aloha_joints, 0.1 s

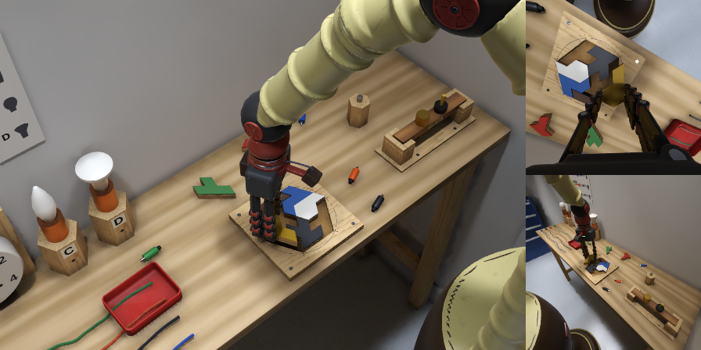R joints -39 13 35 100 0 32 -11, 423 319 67, 0 0 -100, -76 64 0, 43. Torso joints 255. Camera -242 534 1060, 60 -19 -78, -32 -95 -2
[-0.679, 0.230, 0.604, 1.743, 0.007, 0.560, -0.197, 0.33, 0.255]

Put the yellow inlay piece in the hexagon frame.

[-0.665, 0.226, 0.615, 1.758, -0.007, 0.544, -0.200, 0.26, 0.255]
